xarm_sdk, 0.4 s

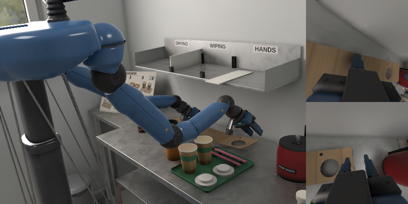R 753 -271 98, 61 -24 -75, 5 -94 33, 43. L 789 91 20, 56 -45 -70, 4 -83 56, 0. Base. Camera -349 -1077 724, 54 78 -31, 80 -59 -10
right.set_servo_cartesian([753.0, -271.1, 97.6, 156.1, -34.4, 16.9])
right.set_gripper_position(390)
left.set_servo_cartesian([788.6, 90.6, 20.1, 141.2, -26.3, 22.5])
left.set_gripper_position(0)
base.move(0.0, 0.0, 0.0)

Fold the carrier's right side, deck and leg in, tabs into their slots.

right.set_servo_cartesian([754.9, -306.0, 84.0, 175.2, -37.7, 5.7])
left.set_servo_cartesian([788.0, 91.2, 16.6, 141.6, -26.1, 22.3])
left.set_gripper_position(10)
base.move(0.0, -0.1, 0.0)
